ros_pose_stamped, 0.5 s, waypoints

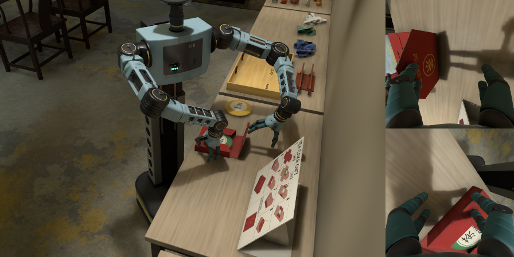R 346 9 40, -22 -8 -97, -98 0 22, 78, tips 19 -47 131, 19 47 131, -19 50 130, -19 -47 131. L 426 263 98, -30 -30 -91, 64 64 -42, 112, tips 19 66 131, 19 -66 131, -19 -66 131, -19 66 131. Base. Camera 1360 -659 1157, -67 39 -63, 48 87 2
right_pose: {position: {x: 0.3458, y: 0.0094, z: 0.0398}, orientation: {x: 0.704, y: -0.700, z: -0.051, w: 0.106}}
right_gripper: {position: 0.0779}
right_thumb: {thumb_x: 0.0186, thumb_y: -0.0472, thumb_z: 0.1308}
right_index: {index_x: 0.0186, index_y: 0.0469, index_z: 0.1308}
right_middle: {middle_x: -0.0186, middle_y: 0.0499, middle_z: 0.1305}
right_ring: {ring_x: -0.0186, ring_y: -0.0474, ring_z: 0.1312}
left_pose: {position: {x: 0.4265, y: 0.2628, z: 0.0982}, orientation: {x: -0.372, y: -0.903, z: 0.200, w: 0.086}}
left_gripper: {position: 0.1117}
left_thumb: {thumb_x: 0.0186, thumb_y: 0.0658, thumb_z: 0.1309}
left_index: {index_x: 0.0186, index_y: -0.0662, index_z: 0.1311}
left_middle: {middle_x: -0.0186, middle_y: -0.0658, middle_z: 0.1313}
left_ring: {ring_x: -0.0186, ring_y: 0.0659, ring_z: 0.1312}
base: {forward: 0.0000, left: 0.0000, turn_left: 0.000}

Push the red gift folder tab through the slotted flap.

right_pose: {position: {x: 0.3466, y: 0.0092, z: 0.0345}, orientation: {x: 0.703, y: -0.703, z: -0.037, w: 0.100}}
right_gripper: {position: 0.0775}
right_thumb: {thumb_x: 0.0186, thumb_y: -0.0473, thumb_z: 0.1308}
right_middle: {middle_x: -0.0186, middle_y: 0.0316, middle_z: 0.1325}
right_ring: {ring_x: -0.0186, ring_y: -0.0478, ring_z: 0.1311}
left_pose: {position: {x: 0.3598, y: 0.1950, z: 0.0696}, orientation: {x: -0.369, y: -0.897, z: 0.223, w: 0.095}}
left_thumb: {thumb_x: 0.0185, thumb_y: 0.0658, thumb_z: 0.1309}
left_index: {index_x: 0.0186, index_y: -0.0662, index_z: 0.1306}
left_middle: {middle_x: -0.0186, middle_y: -0.0665, middle_z: 0.1305}
left_ring: {ring_x: -0.0186, ring_y: 0.0657, ring_z: 0.1315}
base: {forward: 0.0002, left: 0.0002, turn_left: 0.000}
